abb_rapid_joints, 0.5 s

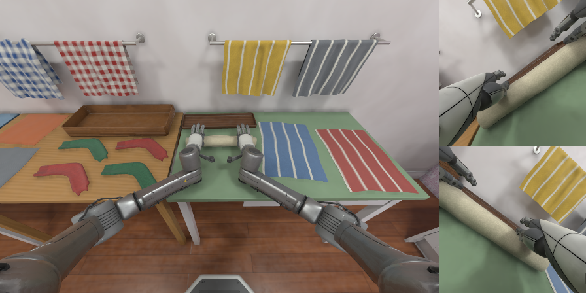R joints 31 23 -51 83 -24 -52 75, 744 -110 800, 48 0 -88, 88 0 48, 40, tips 30 104 102, 29 155 105, 5 166 110, -19 157 105. L joints 33 24 -54 83 -23 -54 79, 744 101 802, 48 0 -88, -88 0 -48, 40, tips 30 -104 101, 29 -155 105, 4 -166 110, -19 -157 105. Torso joints 727. Base. Head 0 46. Camera 135 0 1427, 70 0 -72, 0 -100 0
T_ROB_R: MoveAbsJ [31.2,23.2,-50.6,83.2,-23.6,-52.1,75.4], vmax, fine, tool0;
T_ROB_R: g_MoveTo 39.9;
T_ROB_R: Set_thumb [30.3,104.2,101.5];
T_ROB_R: Set_index [28.5,154.8,104.5];
T_ROB_R: Set_middle [5.0,165.8,110.1];
T_ROB_R: Set_ring [-19.0,156.8,104.9];
T_ROB_L: MoveAbsJ [33.4,24.3,-54.2,83.1,-22.9,-53.6,78.8], vmax, fine, tool0;
T_ROB_L: g_MoveTo 40.1;
T_ROB_L: Set_thumb [30.3,-104.0,100.9];
T_ROB_L: Set_index [29.1,-154.7,104.5];
T_ROB_L: Set_middle [4.3,-165.8,109.8];
T_ROB_L: Set_ring [-19.0,-156.7,105.1];
Set_torso [727.3];
Set_base [0.0,0.0,0.0];
Set_head [0.0,45.8];

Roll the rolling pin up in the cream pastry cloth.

T_ROB_R: MoveAbsJ [34.5,21.4,-49.9,75.9,-22.3,-48.3,75.5], vmax, fine, tool0;
T_ROB_R: g_MoveTo 44.9;
T_ROB_R: Set_thumb [28.7,99.5,107.3];
T_ROB_R: Set_middle [5.1,165.8,110.0];
T_ROB_R: Set_ring [-19.2,156.6,105.2];
T_ROB_L: MoveAbsJ [36.6,22.4,-53.5,75.9,-21.7,-49.6,78.8], vmax, fine, tool0;
T_ROB_L: g_MoveTo 42.3;
T_ROB_L: Set_thumb [29.8,-101.3,103.6];
T_ROB_L: Set_index [29.0,-155.2,105.1];
T_ROB_L: Set_middle [4.2,-165.9,109.7];
T_ROB_L: Set_ring [-18.6,-156.6,105.5];
Set_base [0.1,0.0,0.0];
